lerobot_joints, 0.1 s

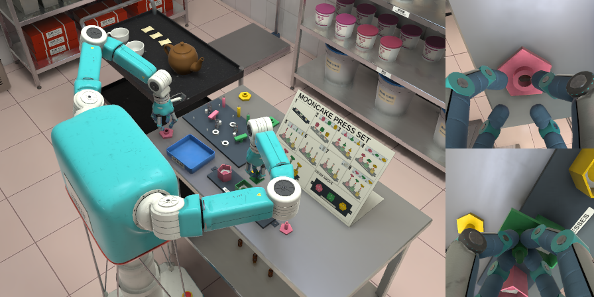R joints 83 44 -71 99 -90 90 82, 458 -135 97, 0 -1 -100, -98 19 0, 7, tips 0 -10 122, 10 0 122, 0 10 122, -10 0 122. L joints 83 85 -92 132 -92 69 11, 339 321 52, 0 0 -100, 61 -79 0, 33, tips 0 23 123, 23 0 123, 0 -23 123, -23 0 123. Torso joints 426. Base. Camera -262 -998 1339, 39 59 -71, 83 -56 -1
{"right_j1.pos": 83.0, "right_j2.pos": 44.2, "right_j3.pos": -70.8, "right_j4.pos": 99.0, "right_j5.pos": -90.0, "right_j6.pos": 90.2, "right_j7.pos": 81.9, "right_grip.pos": 6, "right_thumb_x.pos": 0.0, "right_thumb_y.pos": -10.3, "right_thumb_z.pos": 121.9, "right_index_x.pos": 10.2, "right_index_y.pos": 0.0, "right_index_z.pos": 121.8, "right_middle_x.pos": 0.0, "right_middle_y.pos": 10.3, "right_middle_z.pos": 122.1, "right_ring_x.pos": -10.4, "right_ring_y.pos": 0.0, "right_ring_z.pos": 121.8, "left_j1.pos": 82.6, "left_j2.pos": 85.0, "left_j3.pos": -92.0, "left_j4.pos": 131.9, "left_j5.pos": -91.6, "left_j6.pos": 68.9, "left_j7.pos": 11.0, "left_grip.pos": 26, "left_thumb_x.pos": 0.0, "left_thumb_y.pos": 23.2, "left_thumb_z.pos": 123.3, "left_index_x.pos": 23.1, "left_index_y.pos": 0.0, "left_index_z.pos": 122.8, "left_middle_x.pos": 0.0, "left_middle_y.pos": -23.3, "left_middle_z.pos": 123.0, "left_ring_x.pos": -22.8, "left_ring_y.pos": 0.0, "left_ring_z.pos": 123.0, "t1.pos": 426.4, "forward.pos": 0.0, "left.pos": 0.0, "turn_left.pos": 0.0}

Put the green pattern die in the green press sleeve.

{"right_j1.pos": 83.0, "right_j2.pos": 45.0, "right_j3.pos": -70.2, "right_j4.pos": 107.1, "right_j5.pos": -89.4, "right_j6.pos": 90.7, "right_j7.pos": 89.6, "right_grip.pos": 0, "right_thumb_x.pos": 0.0, "right_thumb_y.pos": 1.7, "right_thumb_z.pos": 114.9, "right_index_x.pos": -6.9, "right_index_y.pos": 0.0, "right_index_z.pos": 111.7, "right_middle_x.pos": 0.0, "right_middle_y.pos": -6.7, "right_middle_z.pos": 111.1, "right_ring_x.pos": 6.5, "right_ring_y.pos": 0.0, "right_ring_z.pos": 111.8, "left_j1.pos": 82.6, "left_j2.pos": 85.0, "left_j3.pos": -92.0, "left_j4.pos": 131.9, "left_j5.pos": -91.6, "left_j6.pos": 68.9, "left_j7.pos": 11.0, "left_grip.pos": 26, "left_thumb_x.pos": 0.0, "left_thumb_y.pos": 23.1, "left_thumb_z.pos": 123.4, "left_index_x.pos": 23.3, "left_index_y.pos": 0.0, "left_index_z.pos": 122.2, "left_middle_x.pos": 0.0, "left_middle_y.pos": -23.2, "left_middle_z.pos": 122.6, "left_ring_x.pos": -22.7, "left_ring_y.pos": 0.0, "left_ring_z.pos": 122.6, "t1.pos": 426.4, "forward.pos": 0.2, "left.pos": 0.0, "turn_left.pos": 0.0}
